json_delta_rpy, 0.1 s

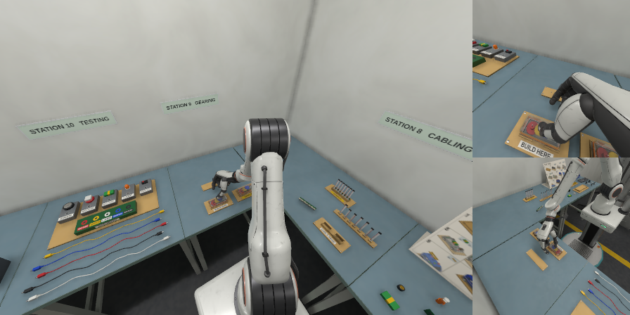R 597 -69 63, 1 45 -89, 100 -2 0, 34, tips 25 28 176, 21 105 178, 9 62 105, -14 57 94, -31 55 85. Camera 14 114 837, 67 -37 -64, -48 -88 0

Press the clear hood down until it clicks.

{"arm": {"position": {"x": -0.5, "y": 0.2, "z": -3.8}, "thumb": {"thumb_x": -1.0, "thumb_y": -1.1, "thumb_z": 0.7}}}
